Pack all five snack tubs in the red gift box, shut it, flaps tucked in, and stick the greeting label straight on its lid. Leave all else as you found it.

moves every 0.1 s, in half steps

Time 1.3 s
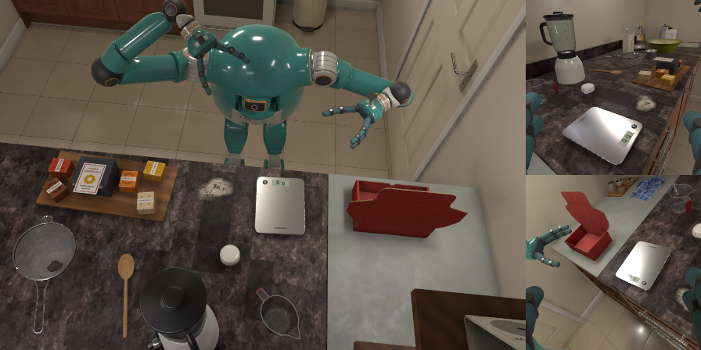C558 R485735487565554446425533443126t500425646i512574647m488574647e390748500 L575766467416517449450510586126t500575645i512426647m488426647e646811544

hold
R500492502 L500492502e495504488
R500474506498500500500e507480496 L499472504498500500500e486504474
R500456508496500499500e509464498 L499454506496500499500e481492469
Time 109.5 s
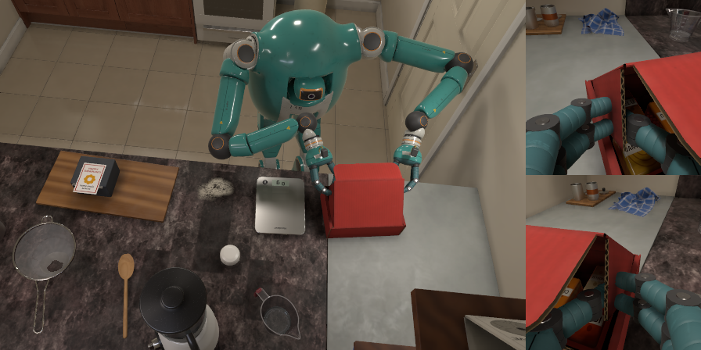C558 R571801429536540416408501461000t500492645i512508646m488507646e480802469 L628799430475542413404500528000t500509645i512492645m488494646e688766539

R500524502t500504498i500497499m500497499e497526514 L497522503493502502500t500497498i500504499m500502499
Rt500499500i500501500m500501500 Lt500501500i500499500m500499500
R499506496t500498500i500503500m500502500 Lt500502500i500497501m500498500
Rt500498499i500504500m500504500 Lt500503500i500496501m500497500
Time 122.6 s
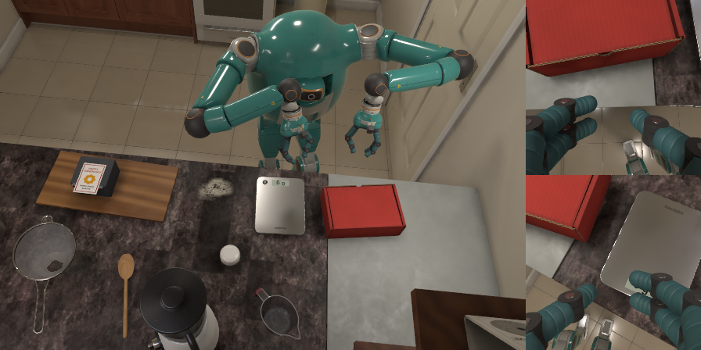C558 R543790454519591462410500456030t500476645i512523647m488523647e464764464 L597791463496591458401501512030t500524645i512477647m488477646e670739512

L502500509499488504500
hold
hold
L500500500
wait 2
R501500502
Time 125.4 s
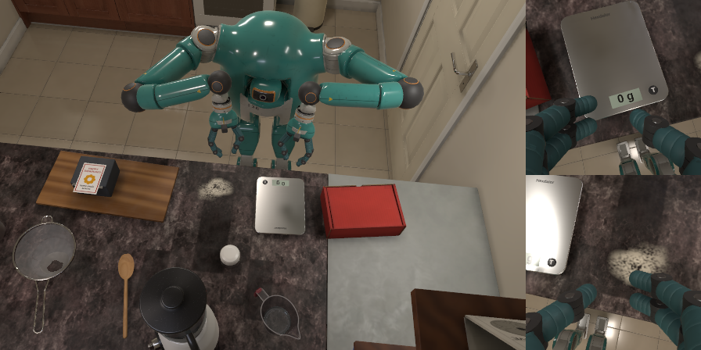C558 R485790457508591458402500482030t500476645i512523647m488523647e411764488 L539791452485591460406500534030t500524645i512477647m488477646e622739479

hold
hold
R480500491504504507500t500503500i500497500m500497500e490472508 L500500498t500498500i500503500m500503500
R455502483506510516500t500504499i500497499m500497499e482444516 L499500496500498500500t500489500i500512500m500511500
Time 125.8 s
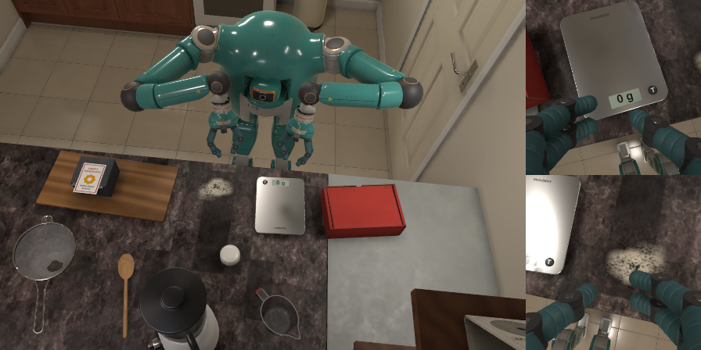C558 R483790456505591460401498483029t500476645i512522647m488522647e410762489 L539791452485591460406500534029t500524645i512477647m488478646e622739479

R436500474509514523500t500503500i500498500m500498500e482430522 L499498496m500511500
R425502469512516528500t500504499i500496499m500496499e489438520 Lt500498499i500502499m500502499
R421502468511518530500t500499500i500501500m500501500e494442517 Lt500493498i500506498m500506498
R419506468513518530500t500499500i500500501m500500501e499446512 Lt500499500i500502500m500501500
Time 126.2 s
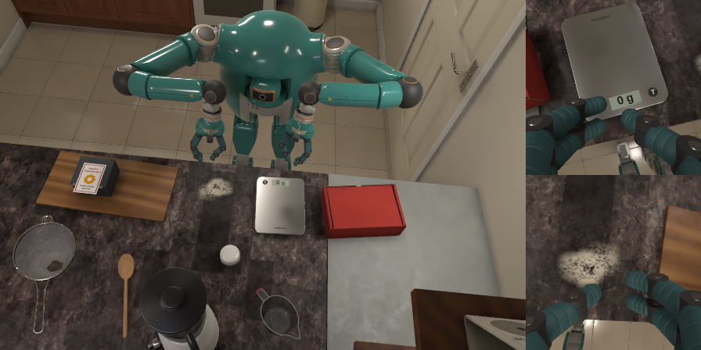C558 R466791450482593468402479494022t500480645i512519646m488519646e407748493 L539790452486591460406500533012t500515644i512486646m488486646e622739479

R419502468511518530500i500501501m500501501e504450509 Lt500493499i500506499m500506499
R421502468511518530500e511454505 Lt500491496i500508497m500508497
R421502468511518530500e518454500 Lt500500501i500500501m500501501
R422502466511518530500e521460497 Lt500500501i500501500m500500501
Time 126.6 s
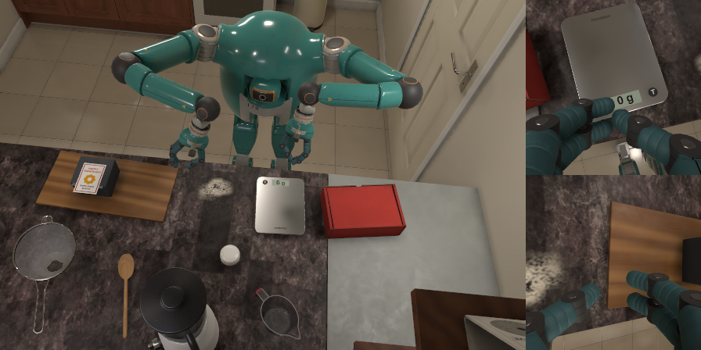C558 R448792443458588480409458504024t500479645i512520647m488520647e409738494 L539790452486591460406500533000t500507642i512493645m488493644e622739479

R422506466512518528500e525470492 Lt500506503i500496502m500496502
R419504468511518530500e530470489 Lt500503502m500498501
R419506468513516530500e535476484 Lt500502501
R420504466513516530500e536490478
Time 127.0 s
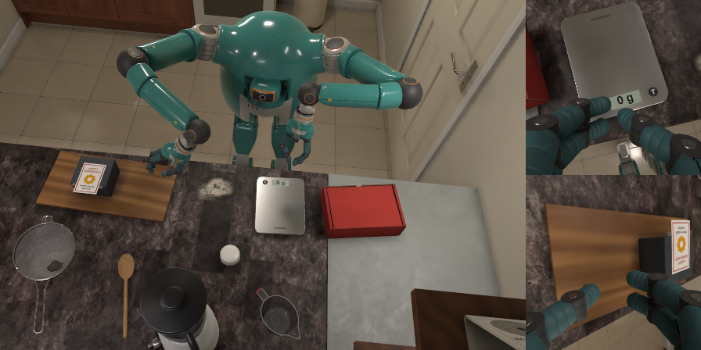C558 R429793436438578496422438511024t500479645i512520647m488520647e416732492 L539791452486591460406500533006t500512646i512489646m488489646e622739479

R422504466511518530500e539496475
R419510468511518530500e540508471
R417506467511516530500e537522468
R419504468511516530500e537536466
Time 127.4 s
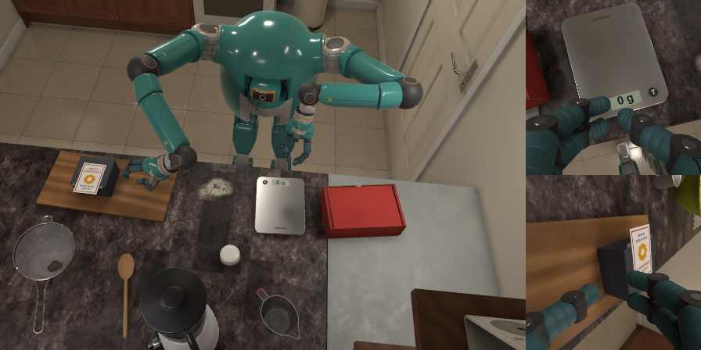C558 R411792429422562512440421514024t500479645i512520647m488520647e424733486 L539790452486591460406500533006t500512645i512489646m488489647e622738479

R419512468513516530500e539554460
R421506468511516530500e542562463
R431508472510514525500e542566465
R444504478507510520500e540562473
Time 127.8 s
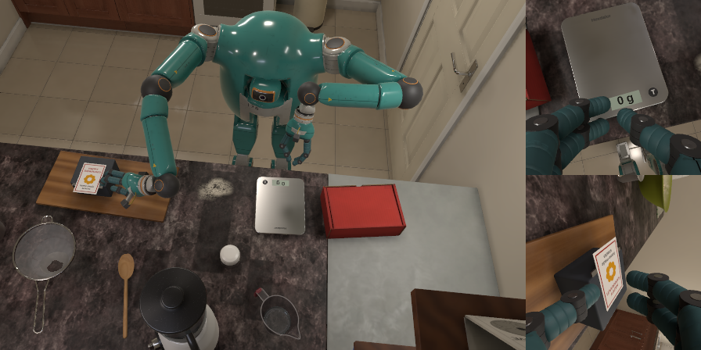C558 R394793422414542527460409513024t500479645i512520647m488520647e433746477 L539790451486591460406500533006t500512645i512489646m488489647e622739479

R470508488503506511500
hold
R500502500
hold
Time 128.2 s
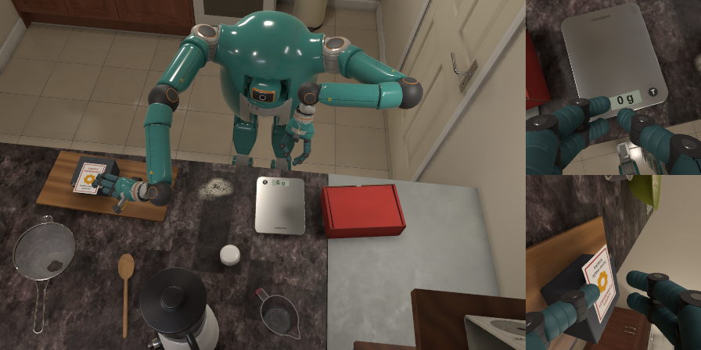C558 R390794421412538530464407513024t500479645i512520647m488520647e437752475 L539790452486591460406500533006t500512645i512489646m488489647e622739479

R500506498
R495530497
R490556498
R485564501
